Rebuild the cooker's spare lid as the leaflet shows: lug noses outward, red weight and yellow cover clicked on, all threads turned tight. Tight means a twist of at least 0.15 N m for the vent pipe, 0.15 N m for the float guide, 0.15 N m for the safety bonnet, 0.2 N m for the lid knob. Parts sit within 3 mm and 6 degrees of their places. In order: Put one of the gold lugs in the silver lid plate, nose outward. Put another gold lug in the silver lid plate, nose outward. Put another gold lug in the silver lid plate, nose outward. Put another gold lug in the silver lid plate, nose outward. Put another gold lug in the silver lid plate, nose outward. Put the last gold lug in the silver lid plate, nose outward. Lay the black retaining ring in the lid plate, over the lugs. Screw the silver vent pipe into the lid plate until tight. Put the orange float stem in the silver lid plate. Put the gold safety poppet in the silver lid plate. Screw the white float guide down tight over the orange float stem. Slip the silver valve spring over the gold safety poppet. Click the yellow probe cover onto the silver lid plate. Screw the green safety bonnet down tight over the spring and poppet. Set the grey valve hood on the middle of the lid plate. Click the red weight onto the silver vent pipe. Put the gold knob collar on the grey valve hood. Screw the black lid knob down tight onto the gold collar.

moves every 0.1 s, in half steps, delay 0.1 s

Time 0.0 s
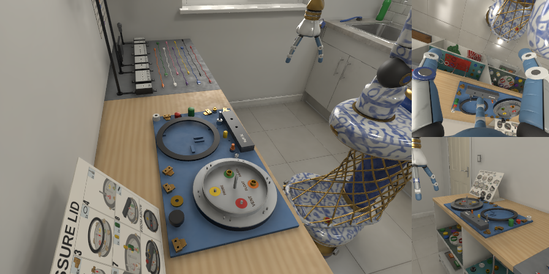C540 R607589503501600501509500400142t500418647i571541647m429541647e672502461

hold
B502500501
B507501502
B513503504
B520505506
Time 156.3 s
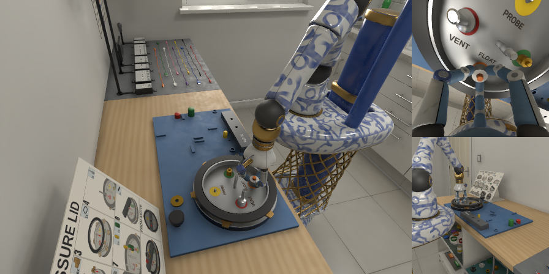C540 R542642374500600500486500599024t500480646i516510646m482509646e586521411

R500502500500616500500
R500502498500616500500
R500504500502616500500e541522465
R500504500502608498500e558534452
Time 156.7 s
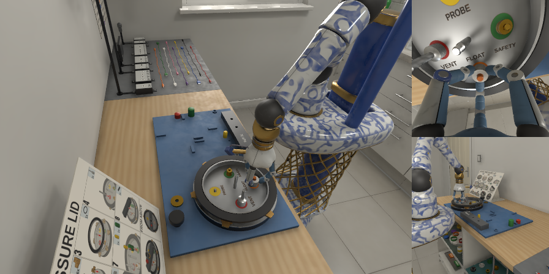C540 R542642374500600500557500582024t500480646i516510646m482510646e592523406

R500502498500568500500
R498502498
R498502498500504500500
hold
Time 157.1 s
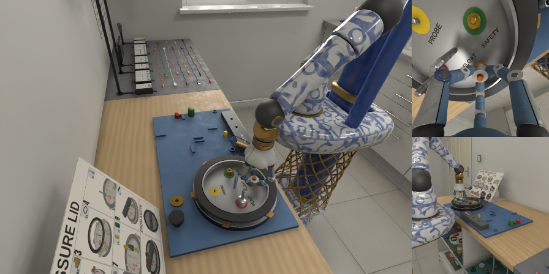C540 R542642374500600500590500544024t500480646i516510646m482510646e600527400

hold
Rt500508497i489493495m510492495e507508493
R498498498t500503499i496498499m503497499
R498488500t500499500i501500500m499500500e513504496
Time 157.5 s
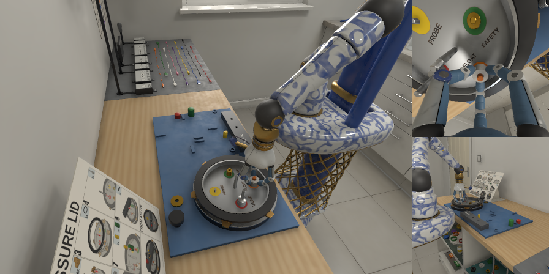C540 R542642374500600500590500544024t500480646i517510646m482510646e600528400

R500480500500494500500t500499500i501500500m499500500e519500497
R500476500500454500500t500498500i501500499m499500499e516496503
R502480500500410500500t500498500i501501499m499501499e497484516
R500488500500390500500t500497500i503502500m499501500
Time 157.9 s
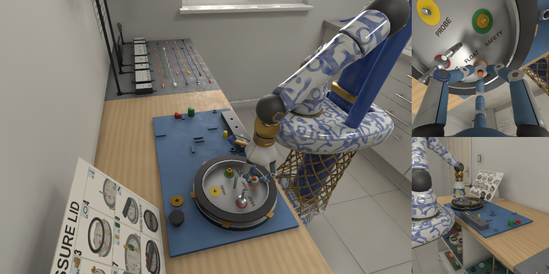C540 R542638374500600500577500563027t500478646i518511646m480511646e603528400

R500494500500386500500
R500498500500386500500m499501501
R500500500498386502500t500499500
R500500500498386502500i501500500
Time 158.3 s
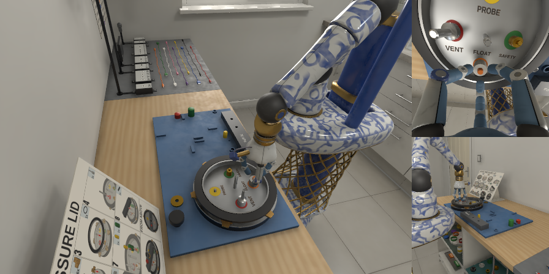C540 R542637374500600501514499599032t500476646i521512646m479512646e598523405

R500498502500386500500
R500498500500386500500
R500500500500386500500
R500500500500388500500
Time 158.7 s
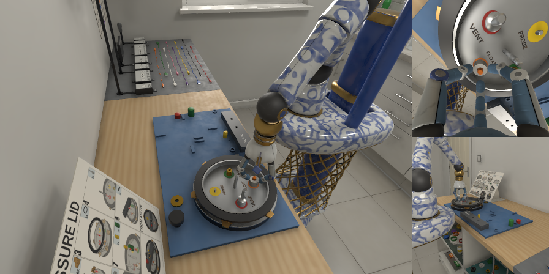C540 R542637374500600500427500568033t500476646i521512646m479512647e592520410

R500498500500386500500
R500498502500386500500
R500500502498386500500
R500500500498388500500
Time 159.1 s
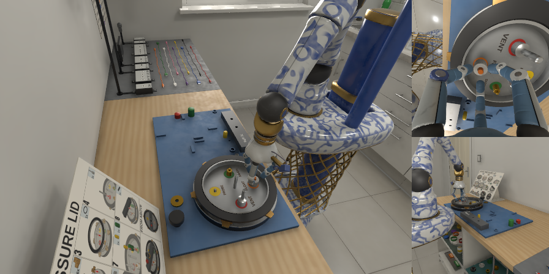C540 R542637374500600500401500489033t500476646i521512646m479512647e586518415

R500500500500388500500
R500500500500386500500
R500500500500386500500
R500500500500386502500
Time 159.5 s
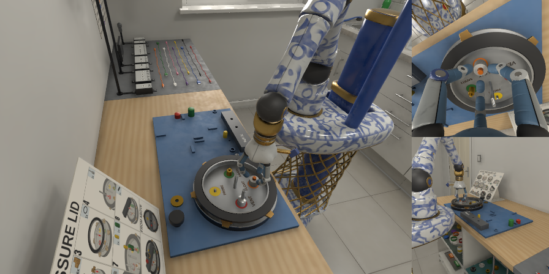C540 R542637374500600500434500425033t500476646i521512646m479512647e580517419

R500500500500386502500
R500498500500386500500
R500498500500386500500
R500500500500386500500
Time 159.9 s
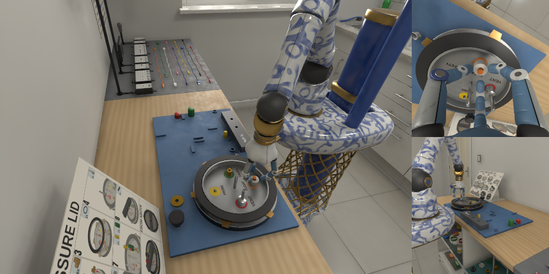C540 R542637374500600500524500403033t500476646i521512646m479512647e575517423

R500500502500388500500
R500500502500388500500e481504513
R500500500500386502500
R500500500500386502500
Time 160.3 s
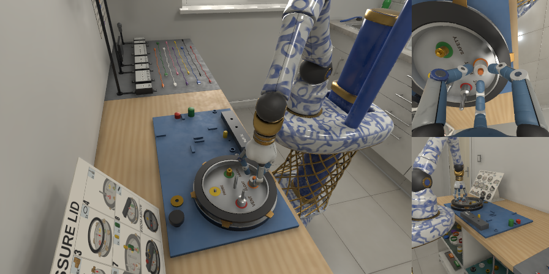C540 R542637374500600500589500454033t500476646i521512646m479512647e570518427

R500500500500386500500
R500500500500386500500
R500500500500386500500
R500500502500386500500
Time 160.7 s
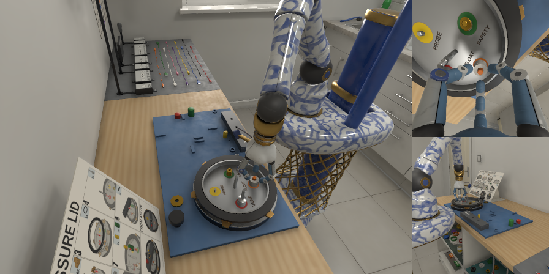C540 R542637374500600500593500537033t500476646i521512646m479512647e564520431

R500500502500388500500
R502500500500386500500e460518527
R502502500500394500500e438534539
R498512500498434500500e443538532
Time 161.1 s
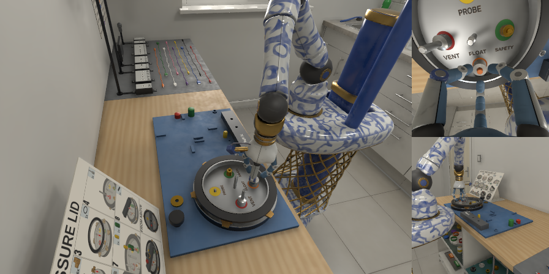C540 R543637374500600501533499594033t500476646i521512646m479512647e556523435

R498522500498476500500e465528512
R502522500e480520500
R502518500e484516499
R500512500
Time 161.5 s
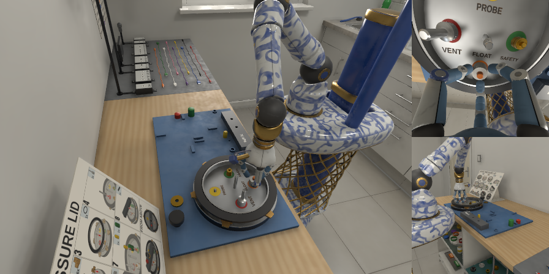C540 R542641374500600500514500599033t500476646i521512646m479512647e548529439

R500504500
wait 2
Rt500502500i498499500m502499500
Rt500504500i496498500m504498500
Rm504497500
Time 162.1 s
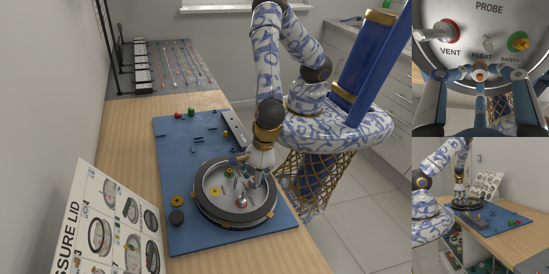C540 R542642374500600500514500599033t500476646i521512646m479512647e546530439

Rt500501500i496498500m504497500
Rt500499500i496498500m501500500
Rt500503499i497498498m504498498
Rt500508497i492495495m510495495
Rt500512496i488493494m514492493
R500498500500508500500t500508497i490495496m511494495
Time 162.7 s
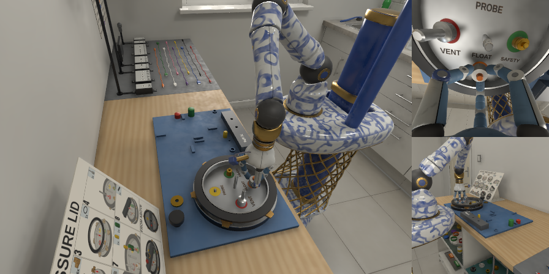C540 R542642374500600500514500599026t500478646i518510647m482510647e546530439

R500498500500548500500
R500498500500590500500i490495495
R500498500500610500500t500508497i489494495m510492495
R500498500500614500500t500509496i488493494m512491494
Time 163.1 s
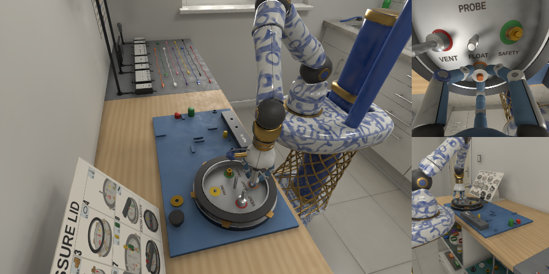C540 R543642374500600500547500588024t500479646i517510646m483511646e549528437

R498498500500614500500t500510496i486493493m513490493
R498498500500614500500t500511495i486492492m514490492
R498498502500614500500
R498498502500616498500i485493492
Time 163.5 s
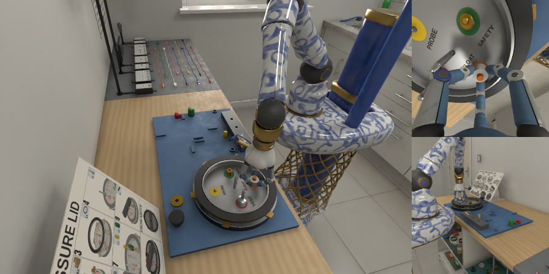C540 R543642374500600500597500523024t500479646i517509646m484510646e556524433

R498498502500616498500
R498498502502614498500
R500498502502614498500
R500498500500614500500
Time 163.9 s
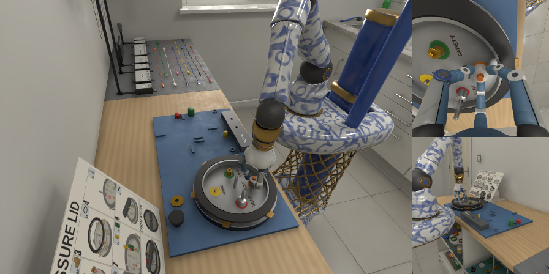C540 R542642374500600500587500450024t500480646i517510646m483511646e562522428

R500498502500614500500
R500498502500614500500
R500498502500614498500
R500498502500614498500m513488492
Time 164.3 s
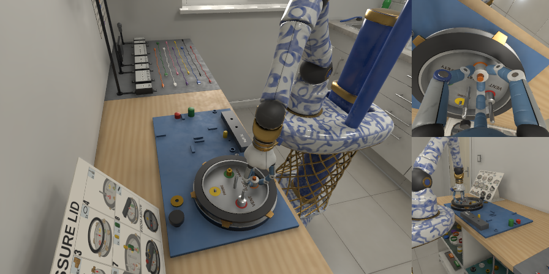C540 R542642374500600500509500400024t500480646i517510646m484511646e569520424

R500498502500614498500
R500498500500614500500
R500498500500614500500
R500498502500614500500
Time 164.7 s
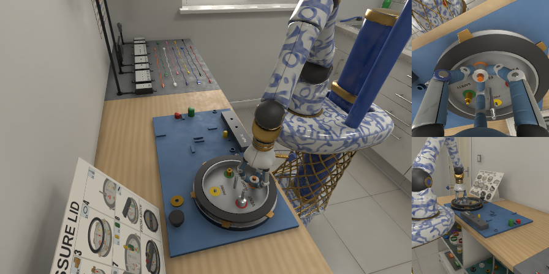C540 R542643374500600500431500428024t500480646i517510646m483510646e574519420

R500498502500614498500
R500498502500614498500
R500498500500614500500
R500498500500612500500m512490493
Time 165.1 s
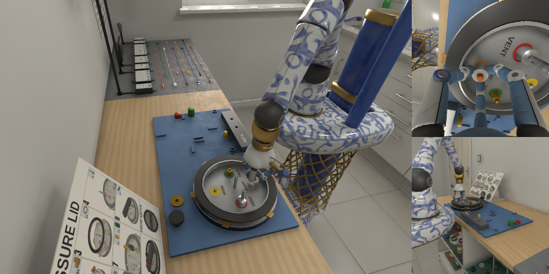C540 R542643374501600500400501505024t500479646i517510646m484510646e579520415

R500498500500612500500
R500498500500614500500
R500498500500614500500
R500498500500614500500
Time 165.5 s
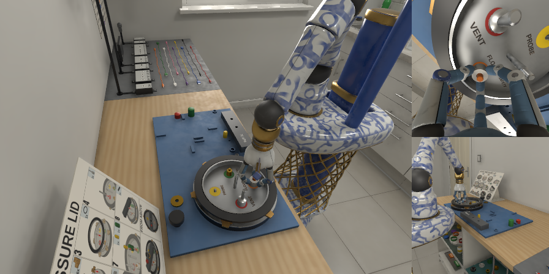C540 R542643374501600500438500579024t500479646i516510646m483510646e585521411

R500498500500614500500
R500498500502614500500
R500498500502614500500
R500498500500614500500i487491493e538518472
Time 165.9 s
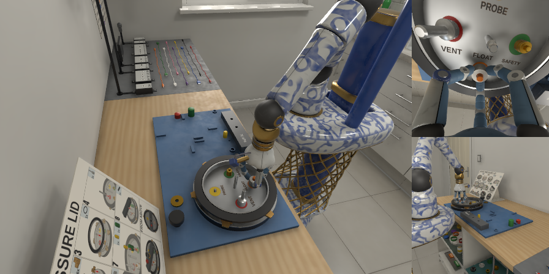C540 R542642374500600500519500598024t500479646i516511646m483510646e591523407

R500500500500614500500
R498500500502606500500e548532460
R498498500502566500500e538528468
R498498500500524500500
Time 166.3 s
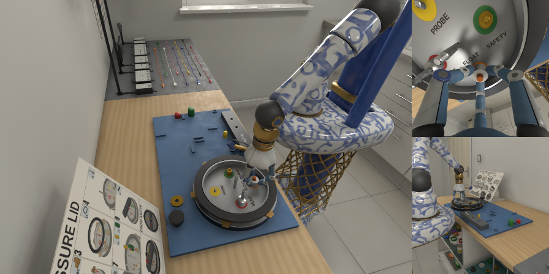C540 R543642374500600500580500560024t500479646i516510646m483510646e600527400

hold
Ri487490492
Rt500508497i490492494m510492495
Rt500503499i496497498m503497498e507506495
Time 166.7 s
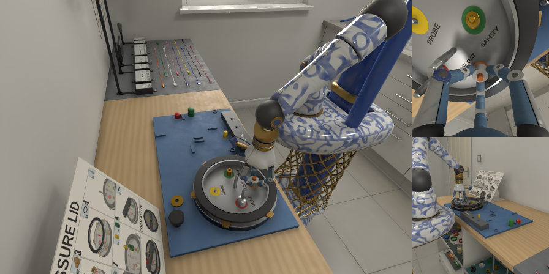C540 R543642374500600500591500542024t500480646i517511646m483510646e602529399

R498494502t500499500i500501500m499500500
R498486502t500499500i501501500m499500500e513502496
R500476502500490500500t500498500i501500500m499500500e514496501
R502478500500452500500i501500500m499500500
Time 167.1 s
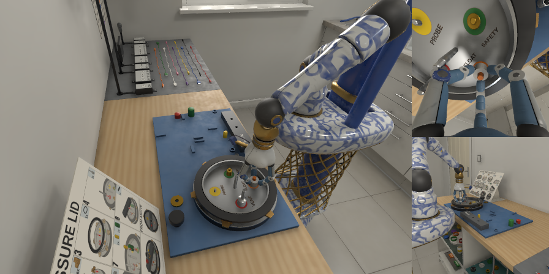C540 R542640374500600500590500543028t500479646i518512647m481511647e604529398

R502484500502410500500i502501500m498501500
R500490502502388500500t500498500i503501500
R500496500500384500500m498501500
R500498500498386500500
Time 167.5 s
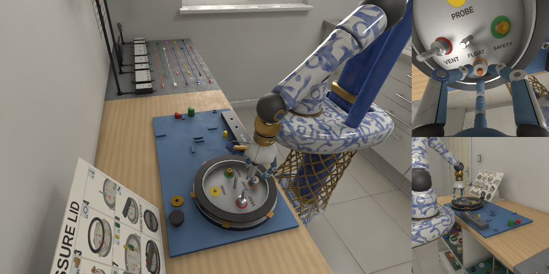C540 R542637374500600501544499590031t500476646i520512647m480512647e601525402

R500498500498386502500
R500498500500388502500
R500500500500386500500
R500500500500386500500
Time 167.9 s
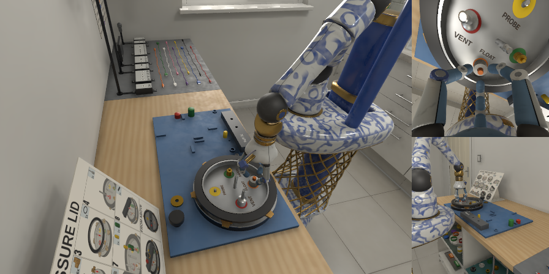C540 R543637374500600500462500592033t500475646i521513647m479512647e595521408

R500498500500386500500
R500498500500386502500
R500500500498388500500
R500500502500386500500
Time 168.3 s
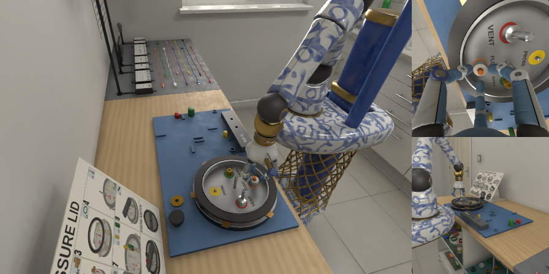C540 R543637374500600500405500532033t500475646i521513647m479512647e589519412

R500500502500386500500
R500498500500386500500
R500498500500386500500
R500500500500388500500
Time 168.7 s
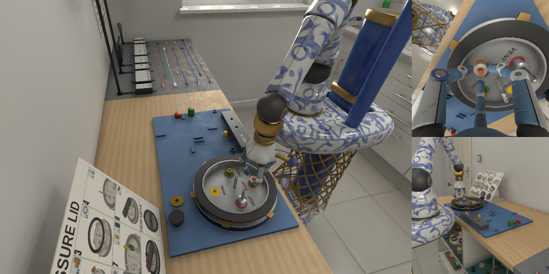C540 R542637374500600500414500449033t500475646i521513647m479512647e583517417

R500500500500388500500
R500500500500386500500
R500500500500386500500
R500500500500386500500
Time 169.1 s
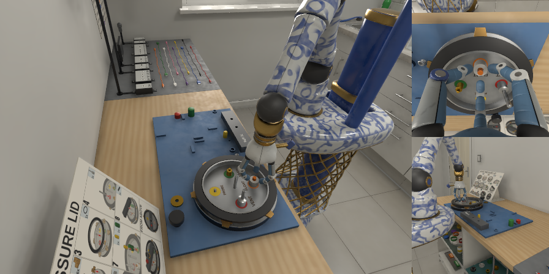C540 R543637374500600500482500402033t500475646i521513647m479512647e577517421

R500498500500386500500
R500498502500386500500
R500500502500386500500
R500500500500388502500e481504515
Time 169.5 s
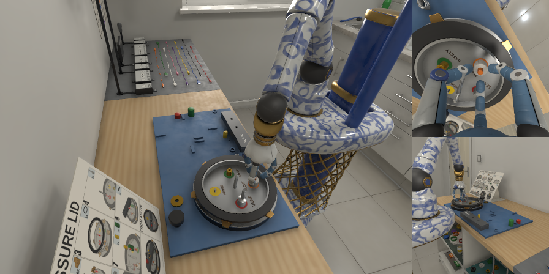C540 R542637374500600500554500416033t500475646i521513647m479512647e571518425

R500500500500388502500
R500500500500386500500
R500500500500386500500
R500500500500386500500
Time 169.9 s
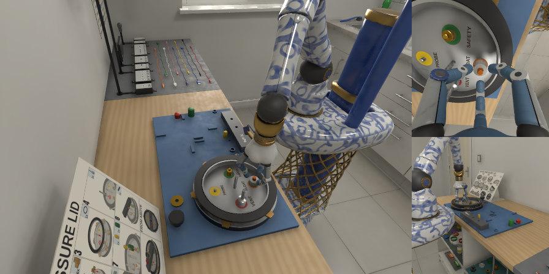C540 R542637374500600500599500484033t500475646i521513647m479512647e566519429

R502500502500386500500
R500500502500386500500
R500500500500386500500e474510518
R500500500500386500500e463518526
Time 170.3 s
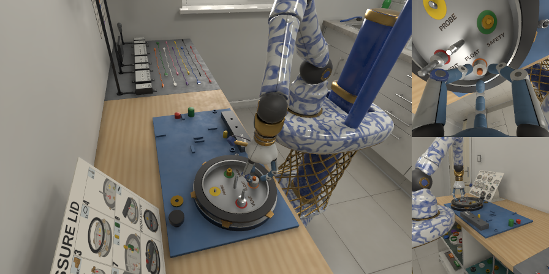C540 R542637374500600500569500572033t500475646i521513647m479512647e560521433

R500502500500394500500e440536540
R498512502498434500500e446538531
R498520500498478500500e465528512
R502522500e480520500
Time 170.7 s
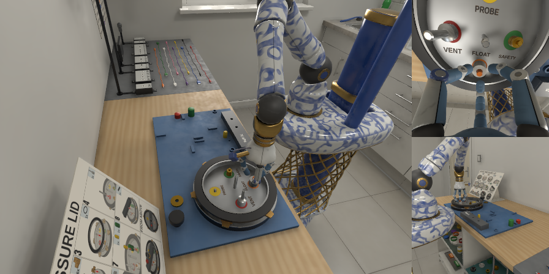C540 R542639374500600500515500599033t500475646i521513647m479512647e550527439

R502520500e484516497
hold
R500502500500500500500
hold
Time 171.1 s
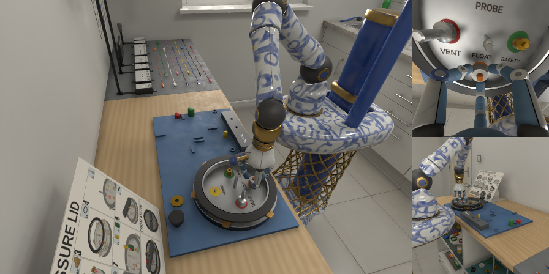C540 R542642374500600500515500599033t500475646i521513647m479512647e546530439

hold
Rt500504501i496497500m505497500
hold
Rt500504500i496497500
Rt500500499i495497500m501499500
Rt500503499i499500499m502499499
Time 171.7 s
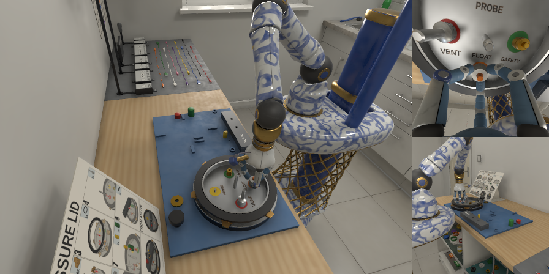C540 R542642374500600500515500599027t500478647i518510647m482511647e546530439

Rt500509497i491495496m510494495
Rt500515494i486492492m517490491
Ri485491492m517490491
R500500500500526500500
R500500500500572500500
R500500500500604500500m515490492
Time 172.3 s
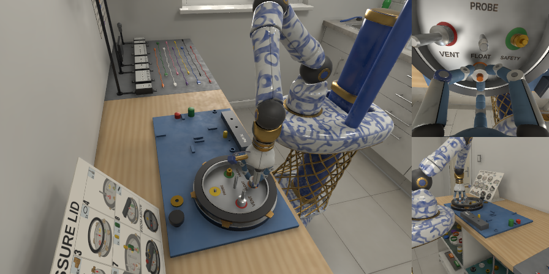C540 R542643374500600500529500596023t500479647i517509646m483511646e547530438

R500500500500616500500t500515494i483492491m517488490
R500498500500616500500t500516492i481491489m519487488
R500498500500616500500t500518492i479490488m521485487
R500498502500618500500
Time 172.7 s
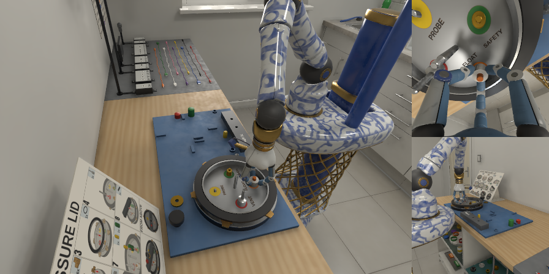C540 R543643374500600500591500541023t500480646i517509646m484511646e554526434

R500498500500618500500
R500498500500616500500
R500498500500616498500
R500498500500616498500
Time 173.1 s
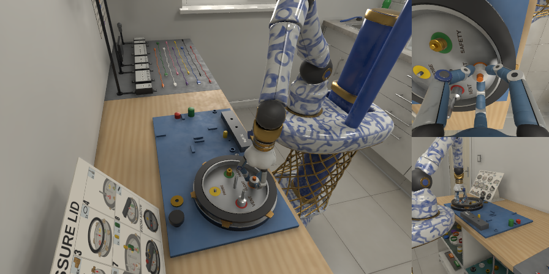C540 R543643374500600500594500466023t500480647i517509646m483511646e560522429

R500498502500616500500
R500498502500616500500
R500498500500618498500
R498498500500616498500
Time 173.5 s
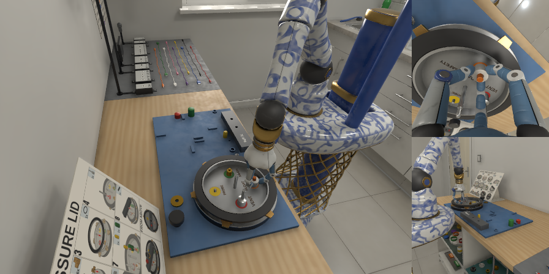C540 R543643374500600500524500403023t500481646i517509646m483511647e567520425

R500498502500616500500
R500498502502616500500
R500498502500618498500
R500498502500616498500i478490488m520484487
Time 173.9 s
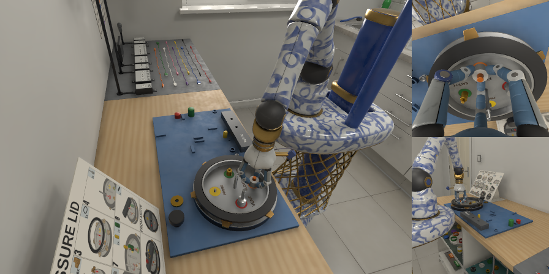C540 R543643374500600500441500419023t500480647i517509646m484511646e573520421

R500498502500616500500
R500498502500616500500
R500498502500616500500
R500500500500616498500t500515493i478494489m516483489
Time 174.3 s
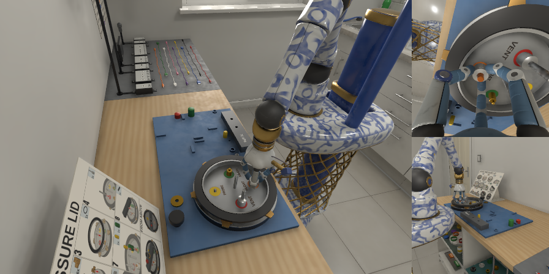C540 R542643374500600500400500493023t500480647i519507647m486512646e578519417

R500500500500618498500t500517491i474495486m515480487
R500500500500592500500i473499486m513476487
R500498500500546500500i473502487m511473487
R500498502i473504489m510470488
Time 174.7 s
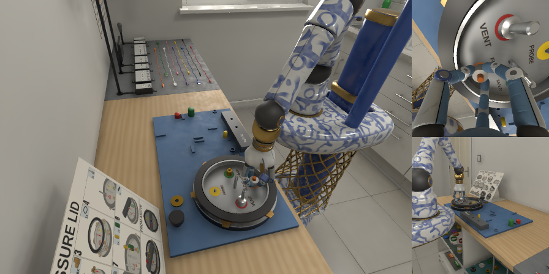C540 R542643374500600500418500558023t500480646i519502645m490517645e583520412

Ri474506490m509469487
Rt501517492i474507490
Rt500509496i488499495m508486494
R502496502t500501500i500499500m501500500
Rt500499500i501500500m499501500
R502494502t500499500i501502500m498500500
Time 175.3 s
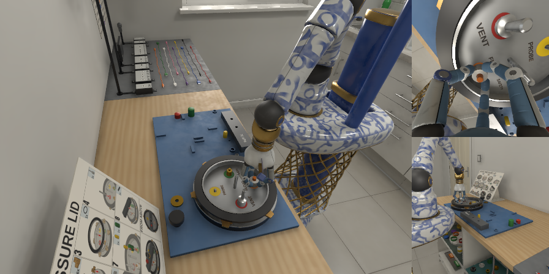C540 R542643374500600500422501562024t500479647i519501645m490518646e584520412

R502490502t500499499i501502499m497500500
R502482502t500498499i501502499m497500500
R500476500t500498499i501502499m497501500
R500472500i501503500m496500500
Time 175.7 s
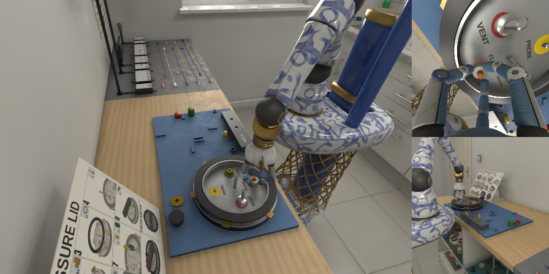C540 R543640374500600500422501562029t500477646i521503645m486519646e584519413

R499474504t500499500i501506501m495497500
R497478514i500506502m495495501
R493482527i500506502m496495501
R488488545502498500500i500504501m497497501
